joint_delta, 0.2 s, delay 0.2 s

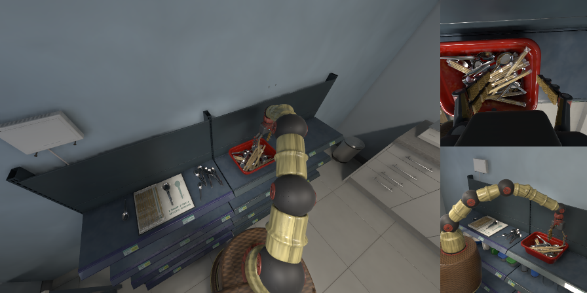R joints 22 46 20 56 0 58 -39, 737 -288 143, 0 0 -100, 28 -96 0, 110. Torso joints 447. Base. Camera 59 172 957, 65 -13 -75, -20 -98 0

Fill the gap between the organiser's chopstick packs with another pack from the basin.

R518399557609564409609460 B500500500
